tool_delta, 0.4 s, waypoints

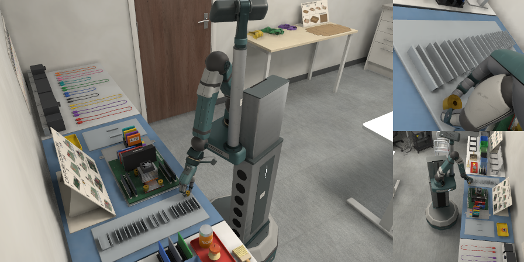R -46 1038 1015, 0 100 0, -60 0 -80, 9, tips 15 30 125, 16 64 126, 6 44 72. Base. Camera 1064, 0 57 82, 100 1 0

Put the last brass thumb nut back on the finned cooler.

R500500492500500500491t500509498i501492498m500500495
